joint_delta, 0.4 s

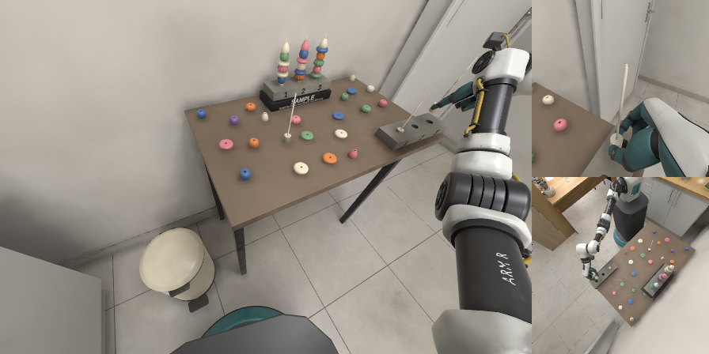R joints 79 51 50 26 -73 42, 614 -710 102, 47 21 -86, 40 -91 0, 7, tips 16 31 124, 16 62 125, 7 45 63, -10 43 56, -22 42 51. Torso joints 138. Base. Head -14 37. Camera 207 -27 409, 59 -19 -79, -24 -97 6

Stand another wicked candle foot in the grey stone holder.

R471541467535543489493t501511497i502490497m500500501r500500500l500500500 B500500500
